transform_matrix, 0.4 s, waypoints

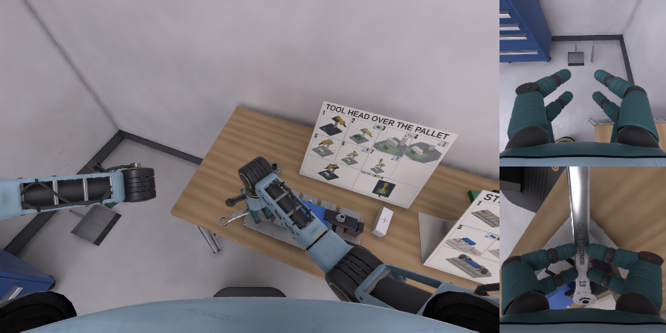R 401 -20 895, -1 -2 -100, 92 38 -2, 9, tips 19 -14 108, 19 11 107, -19 12 107, -19 -14 108. L 414 390 1029, 32 69 -65, 91 -42 0, 30, tips 18 23 131, 19 -23 131, -19 -23 131, -19 23 131. Base. Head 0 57. Camera 121 1 1588, 54 0 -84, 0 -100 0
right matrix: -0.385 0.923 -0.014 0.401 0.923 0.384 -0.025 -0.020 -0.017 -0.023 -1.000 0.895; gripper: 0.009; thumb: 0.019 -0.014 0.108; index: 0.019 0.011 0.107; middle: -0.019 0.012 0.107; ring: -0.019 -0.014 0.108
left matrix: 0.271 0.908 0.321 0.414 0.587 -0.420 0.692 0.390 0.763 0.001 -0.646 1.029; gripper: 0.030; thumb: 0.018 0.023 0.131; index: 0.019 -0.023 0.131; middle: -0.019 -0.023 0.131; ring: -0.019 0.023 0.131
base: 0.000 0.000 0.000
head: -0.001 0.999

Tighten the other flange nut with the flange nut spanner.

right matrix: -0.421 0.907 -0.024 0.395 0.907 0.421 -0.018 -0.016 -0.006 -0.029 -1.000 0.897; gripper: 0.000; thumb: 0.019 -0.005 0.101; index: 0.018 -0.001 0.096; middle: -0.020 -0.001 0.098; ring: -0.019 0.002 0.091
left matrix: 0.271 0.908 0.321 0.415 0.586 -0.420 0.693 0.389 0.764 0.000 -0.646 1.029
base: 0.001 0.001 0.000
